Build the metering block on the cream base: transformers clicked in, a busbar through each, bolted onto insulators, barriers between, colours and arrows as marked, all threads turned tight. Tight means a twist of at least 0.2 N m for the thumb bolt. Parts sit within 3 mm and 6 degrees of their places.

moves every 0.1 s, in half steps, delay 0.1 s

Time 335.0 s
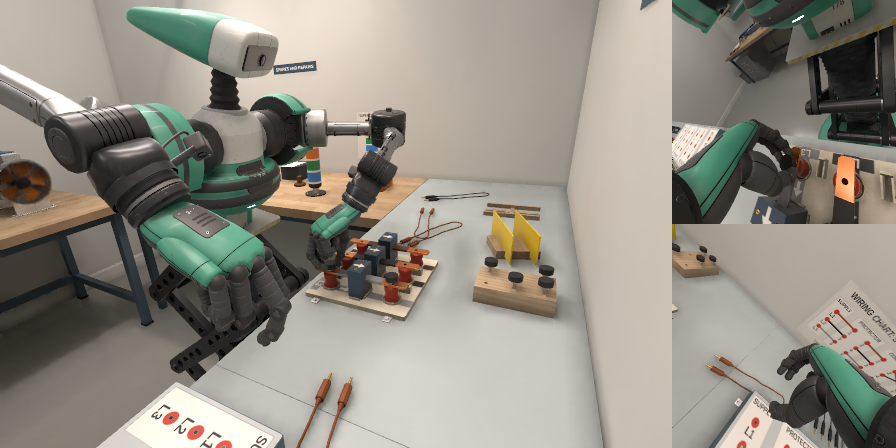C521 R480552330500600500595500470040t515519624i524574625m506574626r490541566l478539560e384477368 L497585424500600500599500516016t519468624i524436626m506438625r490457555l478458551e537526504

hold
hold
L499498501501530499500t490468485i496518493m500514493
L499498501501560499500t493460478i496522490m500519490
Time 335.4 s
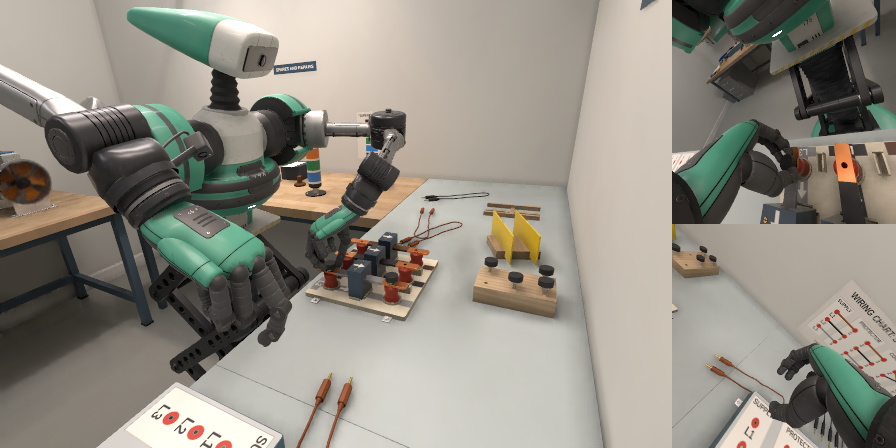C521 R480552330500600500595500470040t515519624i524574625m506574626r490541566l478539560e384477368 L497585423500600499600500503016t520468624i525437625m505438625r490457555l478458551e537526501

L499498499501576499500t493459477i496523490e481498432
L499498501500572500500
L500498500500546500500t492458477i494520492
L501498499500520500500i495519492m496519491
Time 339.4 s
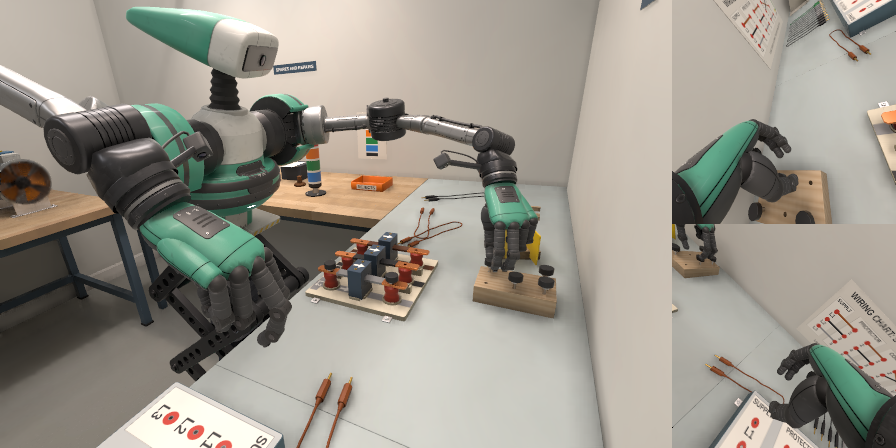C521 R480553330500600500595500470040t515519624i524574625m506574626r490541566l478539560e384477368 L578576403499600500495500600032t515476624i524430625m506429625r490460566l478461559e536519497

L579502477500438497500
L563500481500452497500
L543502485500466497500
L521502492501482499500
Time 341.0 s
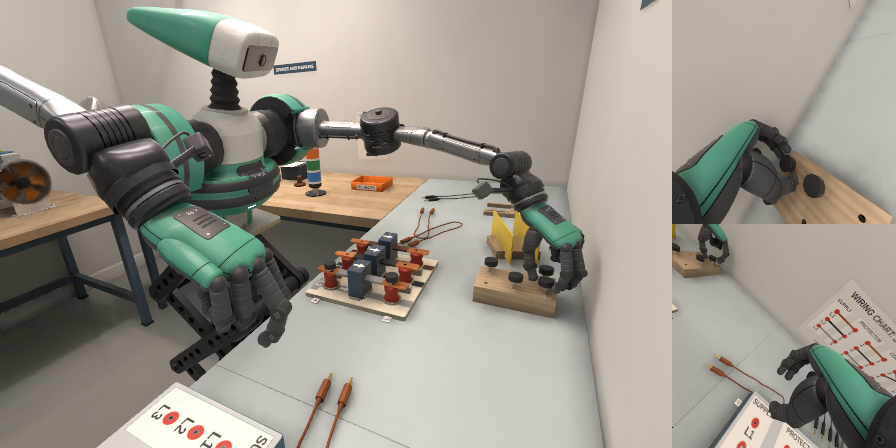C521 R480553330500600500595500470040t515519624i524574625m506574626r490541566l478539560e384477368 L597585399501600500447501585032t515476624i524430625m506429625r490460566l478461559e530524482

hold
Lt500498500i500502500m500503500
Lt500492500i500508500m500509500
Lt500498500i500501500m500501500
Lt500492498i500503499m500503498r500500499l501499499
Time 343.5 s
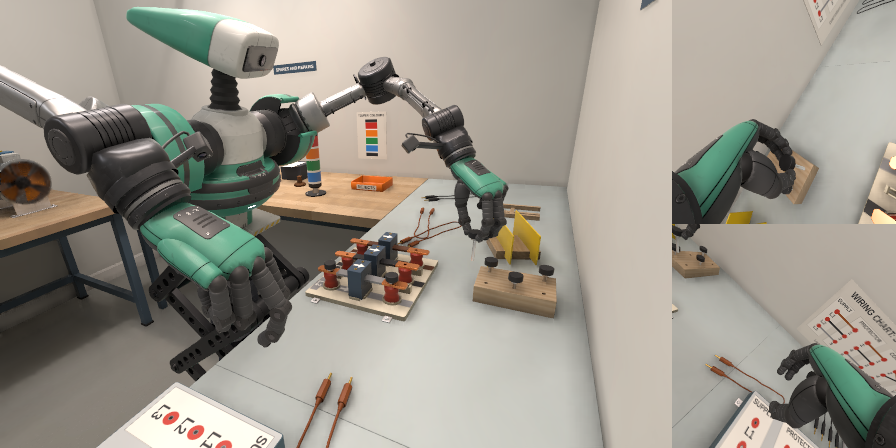C521 R480553330500600500595500470040t515519624i524574625m506574626r490541566l478539560e384477368 L565566413501600499447501585019t515469624i524435625m507435625r490457556l478458551e532495512

L387500549
L396506547501498501500
L409512542t503485496i498507499m499507497e488484532
L439522526
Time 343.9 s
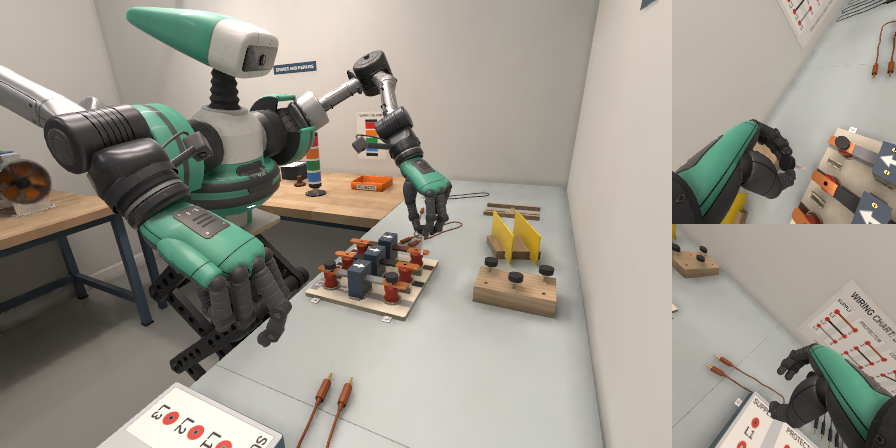C521 R480552330500600500595500470040t515519624i524574625m506574626r490541566l478539560e384477368 L543566423501600499446501584019t514469624i524436625m507435625r490457556l478458551e530490524

L471532512
L492528503
L500512500500502503500
hold
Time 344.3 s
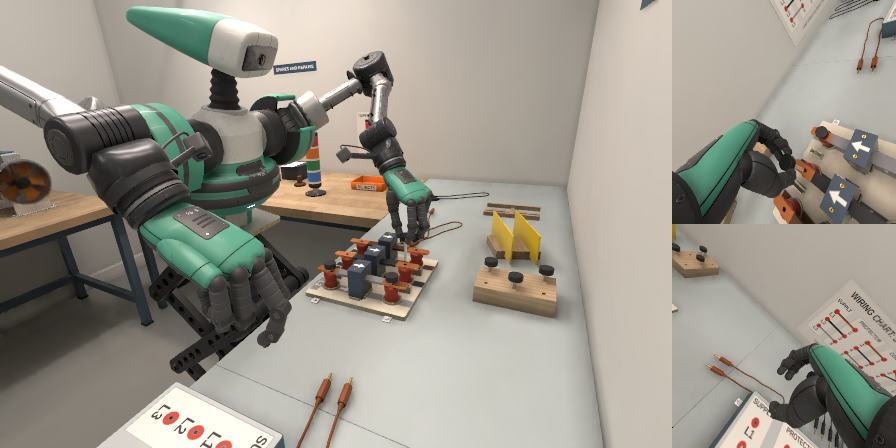C521 R480553330500600500595500470040t515519624i524574625m506574626r490541566l478539560e384477368 L537571426500600500446500584019t516469624i523435626m506435625r490457556l478458551e530490525

hold
L497506503499500499500
L499514504496500499500e506518508
L499518504e510528509
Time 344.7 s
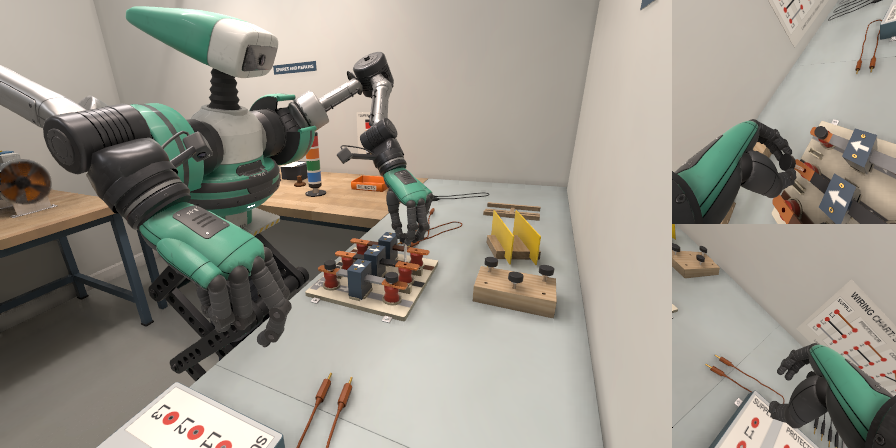C521 R480552330500600500595500470040t515519624i524574625m506574626r490541566l478539560e384477368 L537572426500600499447501585019t516469624i523435626m506435625r490457556l478458551e530491525

L500514503e510528507
L500508500
hold
Lt501486495i499509497
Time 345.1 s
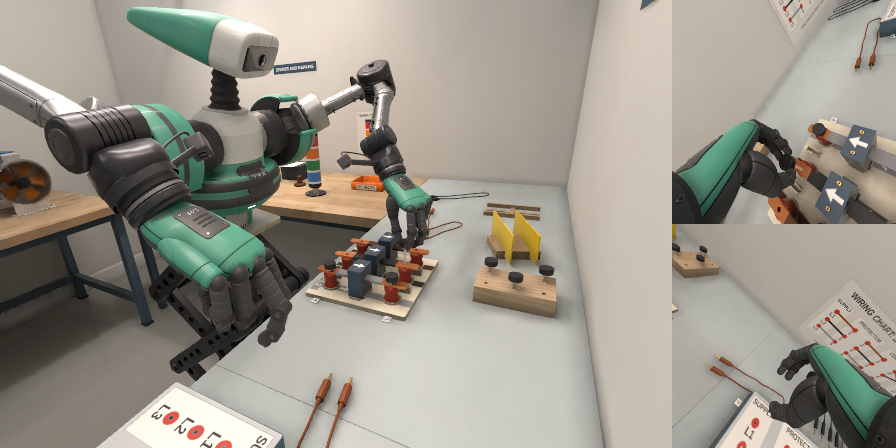C521 R480553330500600500595500470040t515519624i524574625m506574626r490541566l478539560e384477368 L537575426500600498447502585019t516469624i523435626m506435625r490457556l478458551e532495527

hold
L500500500
L500510500
L499522499
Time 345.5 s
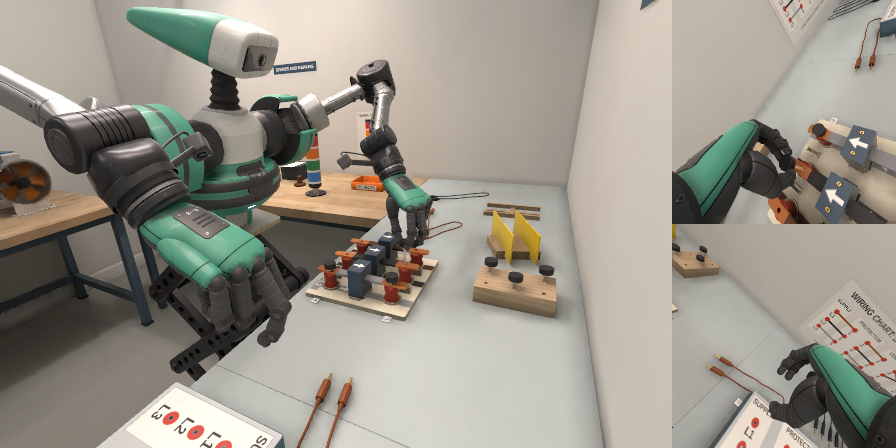C521 R480552330500600500595500470040t515519624i524574625m506574626r490541566l478539560e384477368 L537575426500600498447502585019t515469624i523435625m506436625r490457556l478458551e532495527

L499534499
L499538499
L500532500
L500522500499502499500
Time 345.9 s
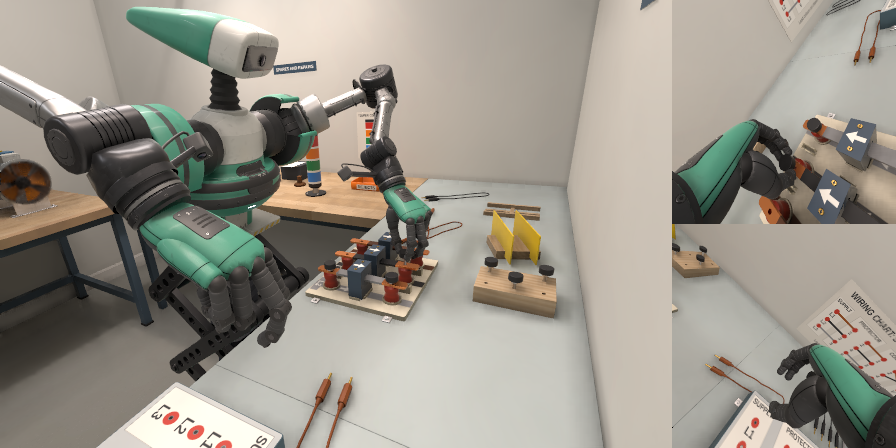C521 R480553330500600500595500470040t515519624i524574625m506574626r490541566l478539560e384477368 L537582426500600498447502585019t515469624i523435625m506436625r490457556l478458551e533499525

L500510500500522500500e496486496
L499504501501542501500e490472496
L499502501503552500500
L500502500501554499500
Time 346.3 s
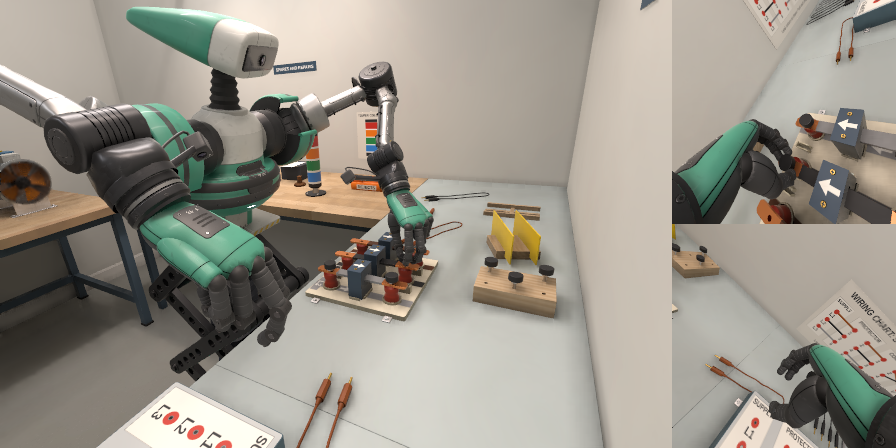C521 R480553330500600500595500470040t515519624i524574625m506574626r490541566l478539560e384477368 L537584426499600498464501593019t515469624i523435625m505436625r490457556l478458551e533497524

L501500499500556500500e509532514
Re501500499 L501500499500558500500e520576529
L499500499501560501500e523600529
L499500499500562500500e518598513
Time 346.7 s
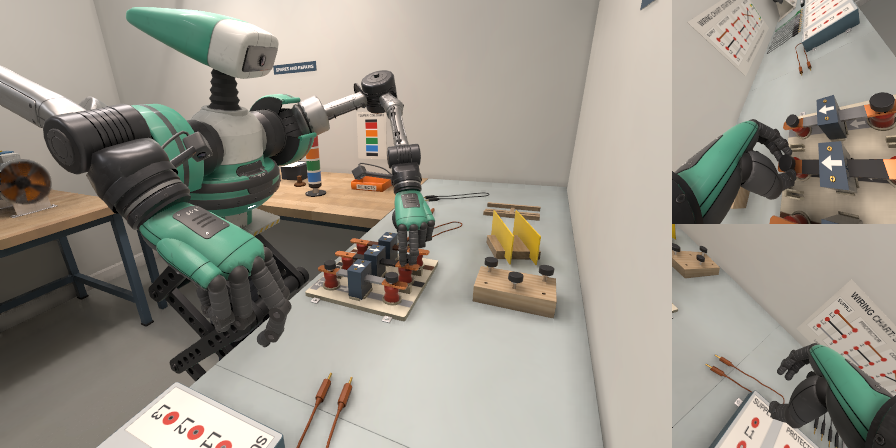C521 R480552330500600500595500470040t515519624i524574625m506574626r490541566l478539560e384477368 L537584426500600499502501600019t515470624i523436625m505436624r490457556l478458551e534502527

L499500499500572500500e514600494
L499500499501592499500i499506498e512592465
L499500499501610499500
L499500499501620499500
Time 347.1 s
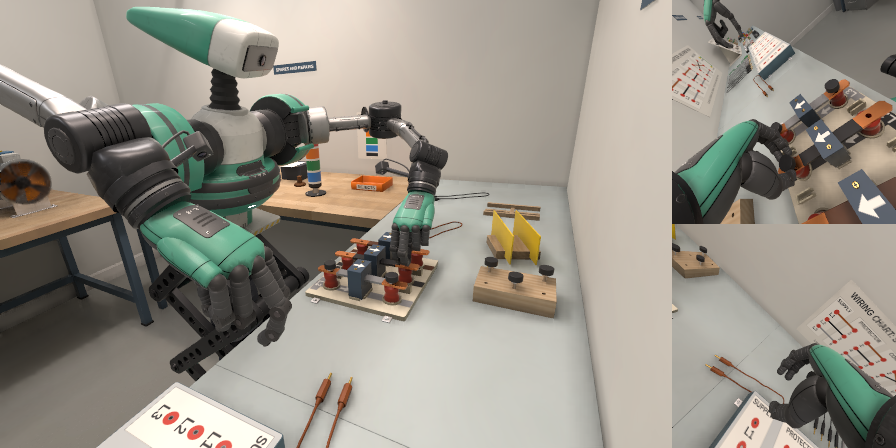C521 R480552330500600500595500470040t515519624i524574625m506574626r490541566l478539560e384477368 L537584426500600500555500583019t516470624i523436625m505436624r490457556l478458551e537522526

L499500499501606501500
L496500499501564501500
hold
Lt499484495m501504498
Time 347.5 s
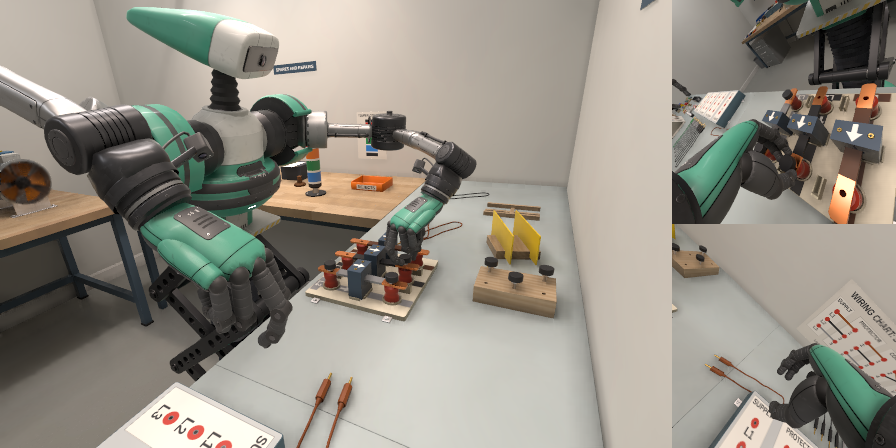C521 R480553330500600500595500470040t515519624i524574625m506574626r490541566l478539560e384477368 L537584425499600500592501539019t516470624i523436625m505437624r490457556l478458551e538528510

L497500500
hold
R500498500500500497500
R501494501501498493500e493504499
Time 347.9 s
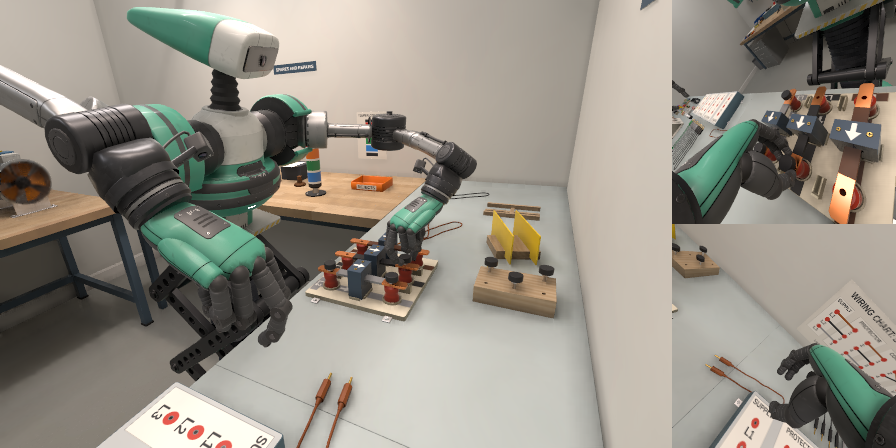C521 R480553330500600500595500470040t515519624i524574625m506574626r490541566l478539560e384477368 L537584425500600500592500538019t515470624i523436625m506436624r490457556l478458551e538528509

R506490503502496486500
R510486504502494480500e479518497
R517482505501492474500e474526496
R520476505501492469500e470532495
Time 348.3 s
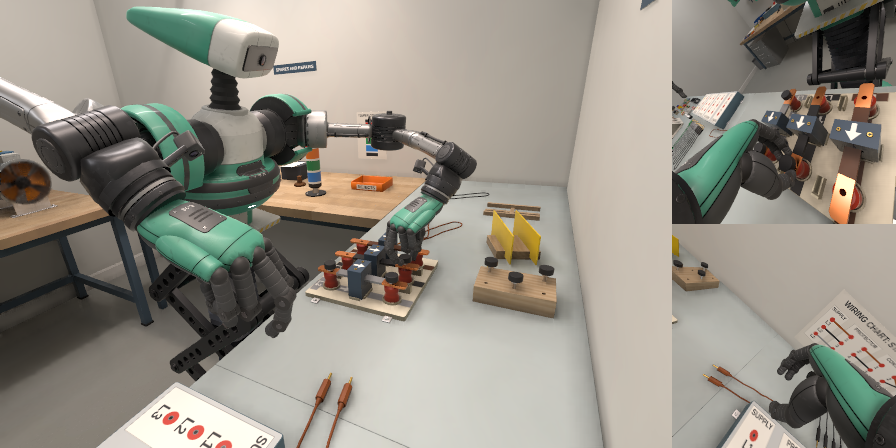C521 R482550331511599501596490473040t515519624i524574625m506574626r490541566l478539560e381480368 L537584425500600500592500538019t515470624i523436625m506436624r490457556l478458551e538528509

R524470503501492463500e465542491
R527464503498494458500e465548491
R531460501496496453500e468556488
R534458498495498452500e471562485
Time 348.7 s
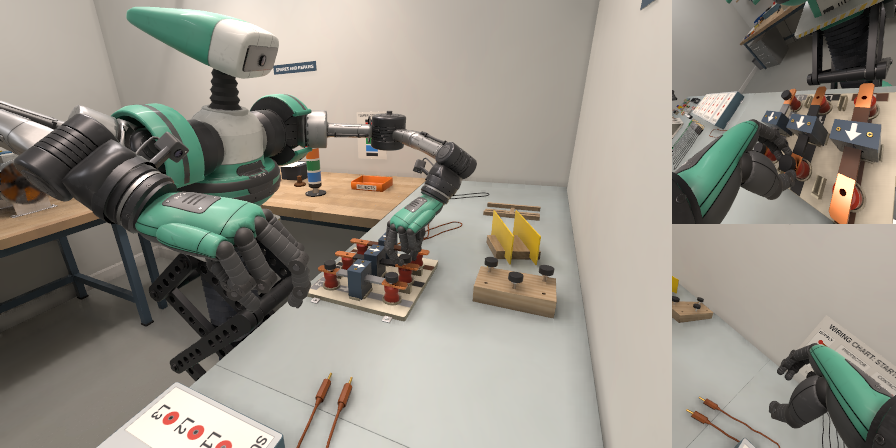C521 R489544331537593502591464478040t515519624i524574625m506574626r490541566l478539560e375487366 L537584425500600500592500538019t515470624i523436625m506436624r490457556l478458551e538528509

R537456498493502454500e478568480
R540456498492506455500e485572478
R541458499492510458500e497572476
R547466496495512463500
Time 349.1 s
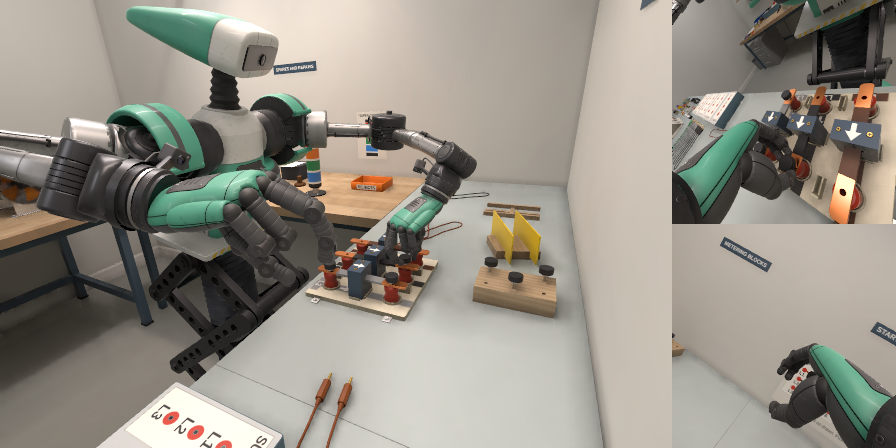C521 R498534330565576496574436479040t515519624i524574625m506574626r490541566l478539560e370501362 L537584425500600500592500538019t515470624i523436625m506436624r490457556l478458551e537528509

R555480496501516474500
R564496498509516484500e542566459
R568516508512512495500e554564457
R572526527512506508500e564552461
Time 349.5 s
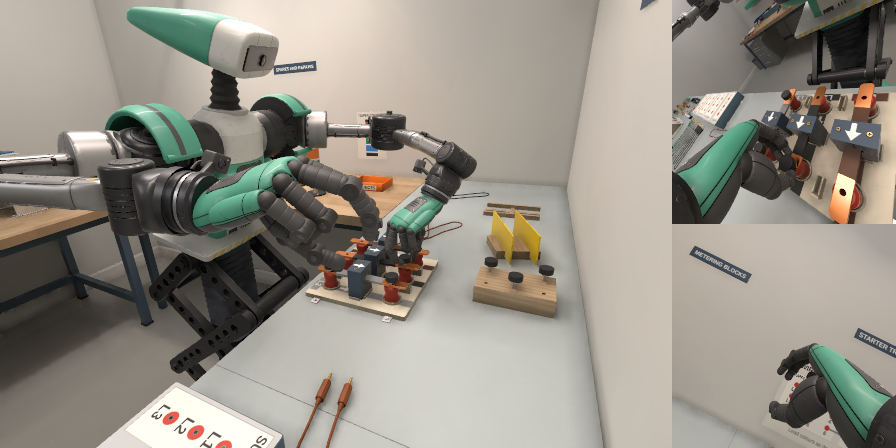C521 R510530329576564491559425470040t515519624i524574625m506574626r490541566l478539560e374514356 L537584425500600500592500538019t515470624i523436625m506436624r490457556l478458551e538528509

R570536544510500519500
R567544560509492526500
R559546569505488534500e575520473
R543538563499486540500e571498478
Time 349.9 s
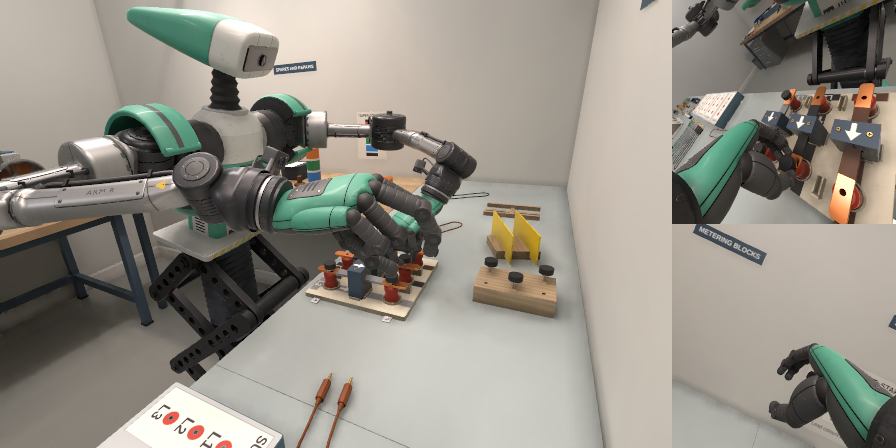C521 R524539339567575497569437466040t515519624i524574625m506574626r490541566l478539560e388523348 L537584425500600500592500538019t515470624i523436625m506436624r490457556l478458551e538528509

R521524543495488544500
R500518527493488550500
R487508526493486550500
R478504534493480547500e539478495
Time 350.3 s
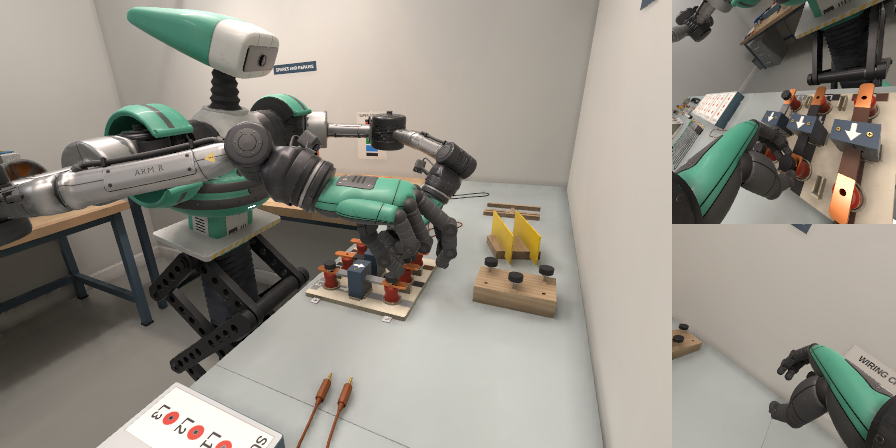C521 R527545347540592499589462474040t515519624i524574625m506574626r490541566l478539560e401523345 L537584425500600500592500538019t515470624i523436625m506436624r490457556l478458551e538528509

R474498538494476543500e535478497
R471492538495472536500e528478498
R472492537497474530500e523486499
R475490528499476526500e521484500 Le500492500
